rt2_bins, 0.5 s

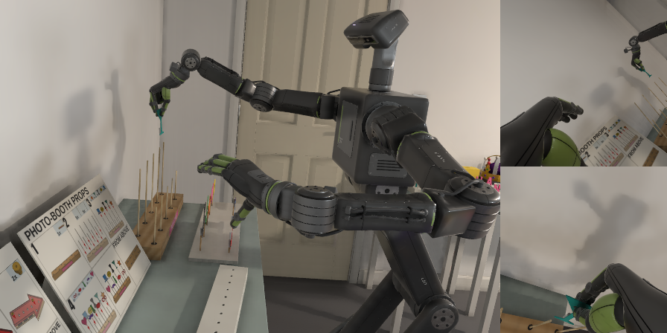R 691 -356 1150, 0 0 -100, 96 -29 0, 0, tips 16 40 124, 24 50 126, 7 53 126, -10 43 56, -22 41 51. L 446 423 1107, 55 -56 -62, -43 44 -79, 96, tips 15 12 123, 21 -106 124, 4 -106 125, -13 -107 122, -28 -104 102. Base. Camera 452 1234 1371, -6 -97 -24, -100 5 8

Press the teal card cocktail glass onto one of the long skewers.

0 123 132 114 139 116 151 255 128 128 128 128 128 128 128 128 128 128 128 128 128 128 128 128 128 128 128 128 128 0 128 128 128 128 128 128 128 128 128 128 128 128 128 128 128 128 128 128
